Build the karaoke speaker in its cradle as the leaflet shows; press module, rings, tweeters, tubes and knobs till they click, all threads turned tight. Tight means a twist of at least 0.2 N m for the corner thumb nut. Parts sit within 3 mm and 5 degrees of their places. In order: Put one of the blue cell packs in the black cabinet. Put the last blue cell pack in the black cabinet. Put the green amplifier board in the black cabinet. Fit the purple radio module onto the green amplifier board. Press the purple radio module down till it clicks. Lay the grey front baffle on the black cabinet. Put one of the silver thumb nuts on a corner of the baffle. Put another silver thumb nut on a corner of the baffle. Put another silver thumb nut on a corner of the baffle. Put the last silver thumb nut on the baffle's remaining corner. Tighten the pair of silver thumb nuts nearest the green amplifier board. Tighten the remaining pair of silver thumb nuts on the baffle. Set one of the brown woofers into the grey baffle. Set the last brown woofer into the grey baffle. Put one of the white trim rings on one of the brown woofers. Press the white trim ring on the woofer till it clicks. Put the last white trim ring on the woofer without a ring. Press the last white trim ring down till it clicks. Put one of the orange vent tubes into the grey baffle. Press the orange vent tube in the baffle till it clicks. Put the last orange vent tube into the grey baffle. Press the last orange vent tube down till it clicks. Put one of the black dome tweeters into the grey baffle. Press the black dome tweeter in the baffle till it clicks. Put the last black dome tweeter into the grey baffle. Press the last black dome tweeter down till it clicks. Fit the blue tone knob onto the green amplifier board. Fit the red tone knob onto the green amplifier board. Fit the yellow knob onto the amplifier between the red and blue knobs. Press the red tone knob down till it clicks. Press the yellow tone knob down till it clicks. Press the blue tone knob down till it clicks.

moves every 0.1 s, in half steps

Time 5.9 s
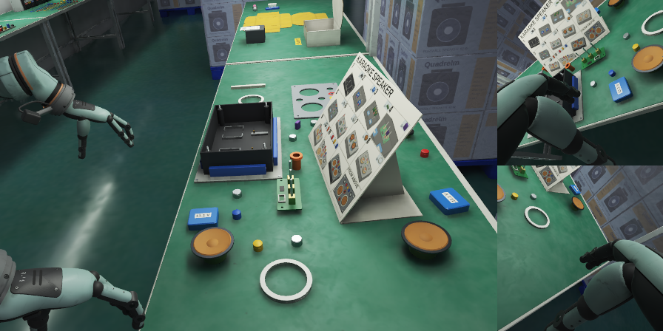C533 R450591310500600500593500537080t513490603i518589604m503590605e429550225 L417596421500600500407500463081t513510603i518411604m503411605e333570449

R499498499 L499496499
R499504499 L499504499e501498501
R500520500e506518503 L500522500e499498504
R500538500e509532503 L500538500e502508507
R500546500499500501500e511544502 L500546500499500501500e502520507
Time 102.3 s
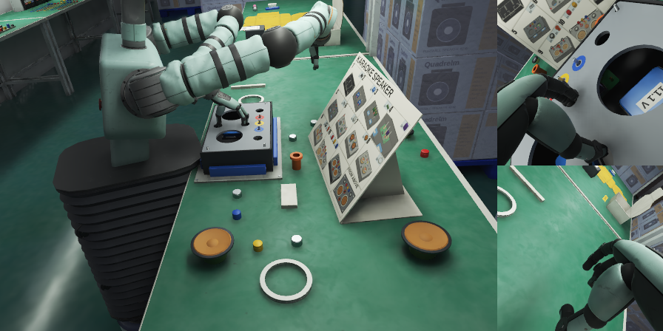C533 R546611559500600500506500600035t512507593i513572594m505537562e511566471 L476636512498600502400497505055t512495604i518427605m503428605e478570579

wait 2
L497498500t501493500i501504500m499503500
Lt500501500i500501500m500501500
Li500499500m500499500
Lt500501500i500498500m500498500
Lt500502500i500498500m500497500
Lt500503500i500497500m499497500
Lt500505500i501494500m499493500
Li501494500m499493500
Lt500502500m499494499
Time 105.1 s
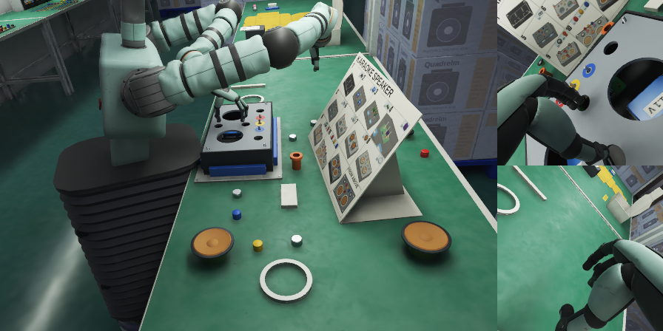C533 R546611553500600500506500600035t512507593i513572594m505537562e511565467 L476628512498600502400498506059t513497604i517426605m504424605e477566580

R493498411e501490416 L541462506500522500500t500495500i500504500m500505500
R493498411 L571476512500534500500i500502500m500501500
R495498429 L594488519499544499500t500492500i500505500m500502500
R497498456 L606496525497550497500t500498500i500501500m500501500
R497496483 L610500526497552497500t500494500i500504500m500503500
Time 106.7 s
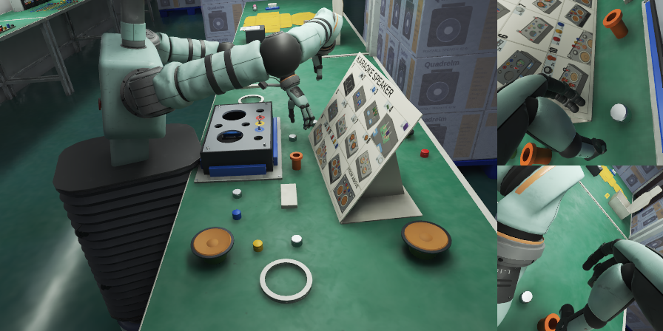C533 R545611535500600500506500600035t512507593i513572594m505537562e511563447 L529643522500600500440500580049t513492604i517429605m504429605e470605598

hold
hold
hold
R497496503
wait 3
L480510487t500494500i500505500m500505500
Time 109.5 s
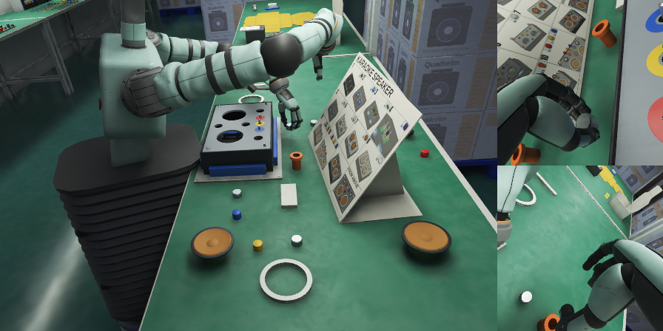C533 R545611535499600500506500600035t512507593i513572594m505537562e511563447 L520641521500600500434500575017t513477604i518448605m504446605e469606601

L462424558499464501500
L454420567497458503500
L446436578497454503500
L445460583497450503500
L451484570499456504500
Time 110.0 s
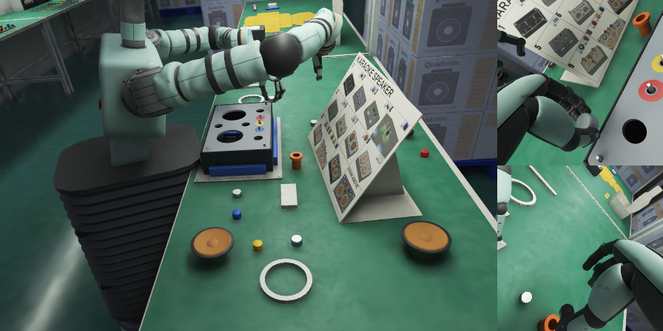C533 R545611535500600500506500600035t512507593i513572594m505537562e511563447 L507626541499600496409501541017t513477604i518448605m504446605e460594619

L465500549499468504500
L481504526500484503500
hold
L499498501
L497498500500500500500
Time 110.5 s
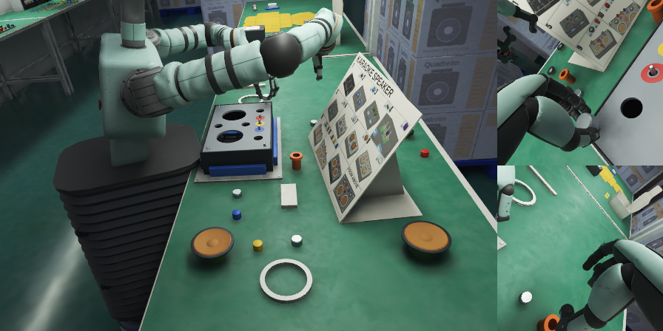C533 R545611535500600500506500600035t512507593i513572594m505537562e511563447 L504627546498600496405500532017t513477604i518448605m504446605e456592624

L497498500
hold
hold
L500502500497500506500t502487497
L500508500496500510500
L500510500496500507500
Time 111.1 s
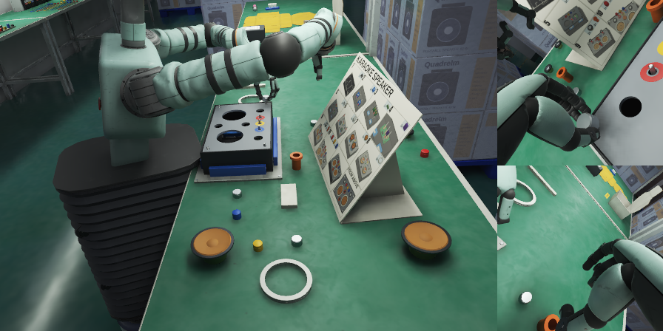C533 R545611535500600500506500600035t512507593i513572594m505537562e511563447 L504628546494600494405497531017t513477604i518448605m504447605e455592624

L499508499
L497506500
L497506500
hold
L499500499
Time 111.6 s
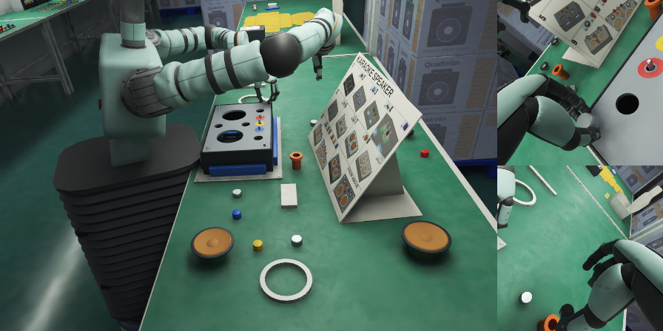C533 R545611535500600500506500600035t512507593i513572594m505537562e511563447 L504631546493600493405496532017t514477604i518448605m504447605e455594624

hold
hold
L499496499500518500500
L499496499500542500500
L497498500500568500500
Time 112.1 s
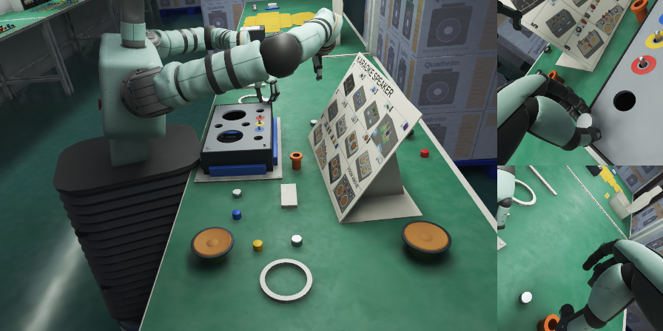C533 R545611535500600500506500600035t512507593i513572594m505537562e511563448 L504631546492600494411496546017t514478605i518448605m504448605e454595625

L496498499500590500500t500485496i499508498e497524497
L497498497500600500500
L497498497500602500500
L496498499500602500500e537516458
L496498499500602500500
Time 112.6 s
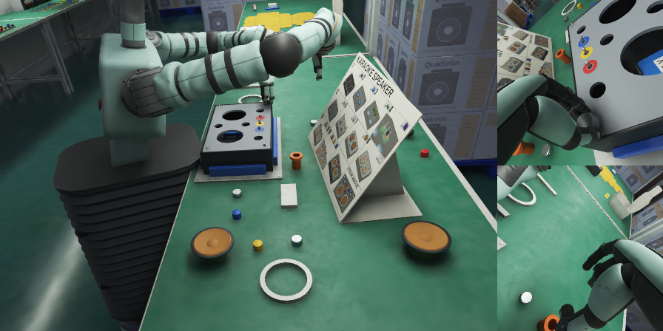C533 R545611535500600500506500600035t512507593i513572594m505537562e511563447 L504631546491600503483496598017t515477605i518447605m504448605e458600620

L496498499500602500500t499486496
L496498499500602500500
L496498499501602499500
L497496500501594499500
L497496500503558500500
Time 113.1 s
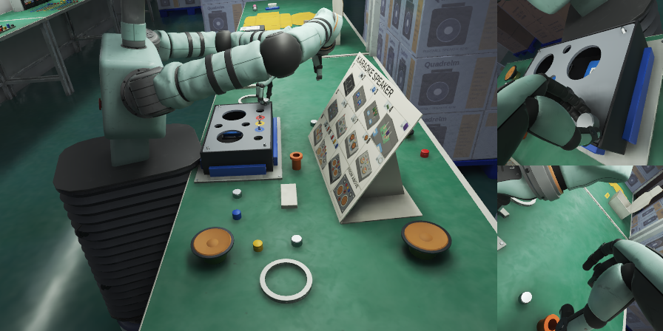C533 R545611535500600500506500600035t512507593i513572594m505537562e511563447 L504631546496600508570497571017t515478605i518447605m504448605e470595605

L497498500503522500500t498486496
hold
hold
Lt498489497i500506498m500503499
Lt500496499i500502499m500501499
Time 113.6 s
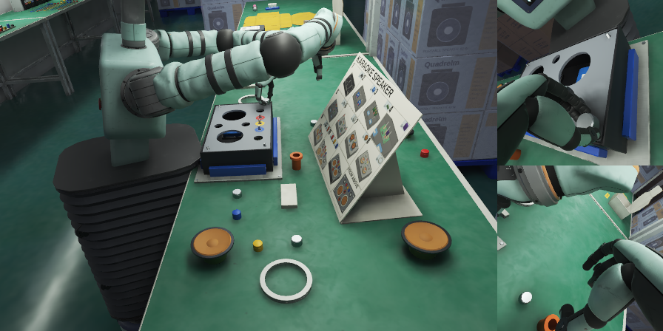C533 R545611535500600500506500600035t512507593i513572594m505537562e511563447 L504631546497600509576497564018t514478605i518447605m503447605e471594603

Lt501500500i500499500m500499500
Lt500501500i500499500m500499500
Lt500502500i500498500m500498500
Lt500502500i500497500m500497500
Lt500505500i500493500m500494500
Lt499504500i500493500m500493501
Lt499502500
Lm500497500
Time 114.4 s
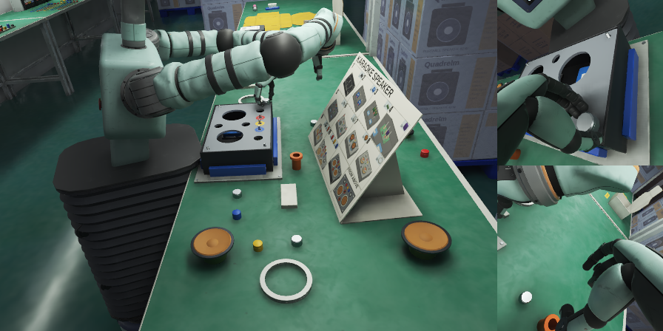C533 R545611535500600500506500600035t512507593i513572594m505537562e511563447 L504631546497600509576496564032t514484605i518439605m503440605e471594603

Lt499500500
hold
L497494500
L497484500
L497474500
L497468500
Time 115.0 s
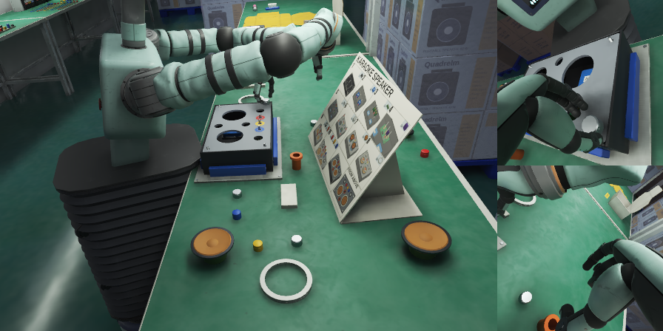C533 R545611535500600500506500600035t512507593i513572594m505537562e511563447 L504628546497600509576496564033t513484605i518438605m503438605e471592603

L497470500
L497482500
hold
hold
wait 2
R496496475 L514496500499486499500t500505500i500495500m500495500
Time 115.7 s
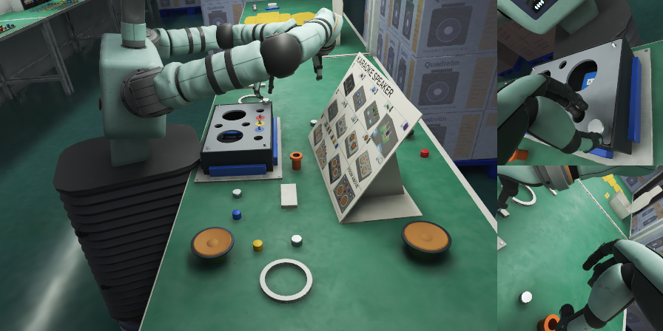C533 R545611535500600500506500600035t512507593i513572594m505537562e511563447 L504625546497600509576496564033t513484605i518438605m503438605e472589603

R495496446 L535496497499470499500t500508500i500492500m500492500
R494498421e485500437 L555498497497454497500m500493500
R493498408e478500427 L571502498497442497500i500496500
R493498420e480504440 L578512499496434496500
R495496441e483504457 L581522499497432494500
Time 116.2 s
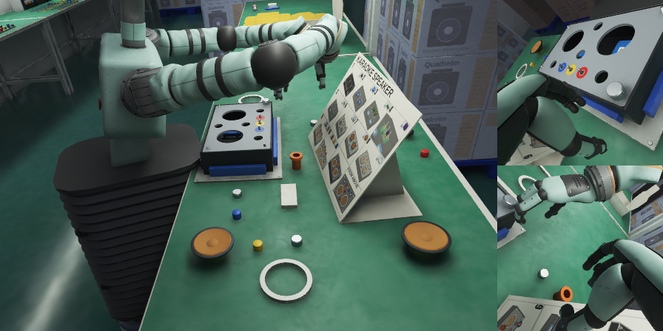C533 R544611515500600501506499600035t512507593i513572594m505537562e506563430 L520626545495600505540498592049t513491605i518430605m503430605e472592600

R496498469e492502482 L581538501497432494500
Re500502500 L582550503496430493500
L581552501497432492500
L572550499500438492500
L557536498501452493500
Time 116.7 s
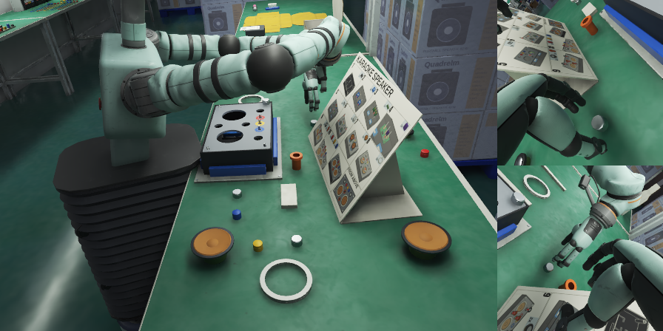C533 R544611511500600500506500600035t512507593i513572594m505537562e505563427 L543640545497600500478499597049t513492605i518430605m503430605e473598595

L540520499500466494500
L518508501500480494500
hold
L497498503
hold
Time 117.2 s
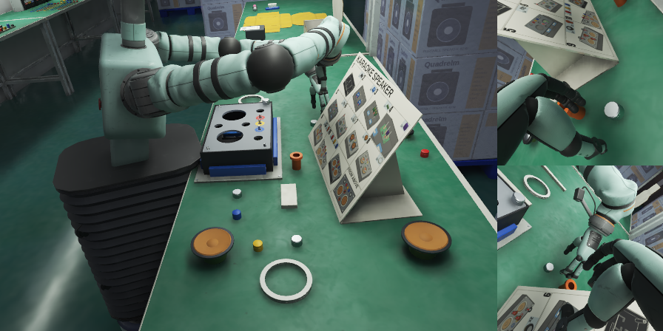C533 R544611511500600500506500600035t512507593i513572594m505537562e505563427 L549643545500600500462500592049t513492605i518430605m503430605e474599594

hold
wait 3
L494496500
hold
hold
hold
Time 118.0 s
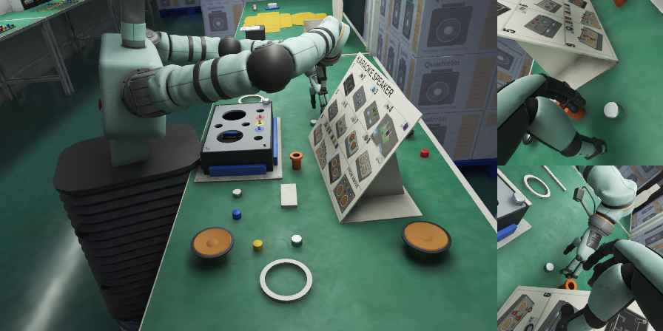C533 R544611511499600500506500600035t512507593i513572594m505537562e505563427 L548643545500600500462500593049t513492605i518430605m503430605e474600594

L481510488499500501500t500495500i500505500m500505500
L469526474
L472536477500502500500i500505500m500505500
L480538487t500496500i500505500m500505500
L488524495t500496500i500505500m500505500
